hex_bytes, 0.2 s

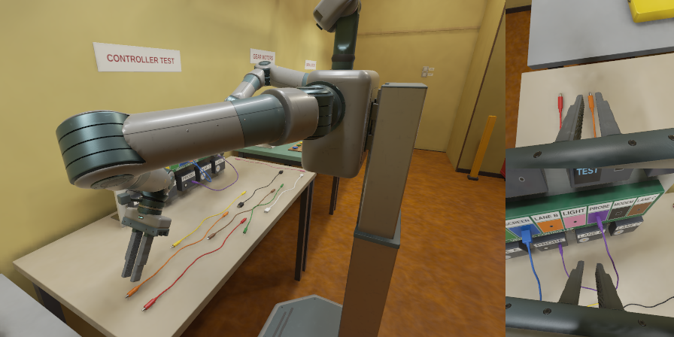R -156 354 1148, -31 87 38, 77 0 63, 23. L -318 505 547, -23 86 -45, -89 0 46, 23. Base. Camera 564, 0 35 94, 100 -1 0

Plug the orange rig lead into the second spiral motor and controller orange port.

57B7537C36B17F6A4FD1E802801805800800800D1F800800800
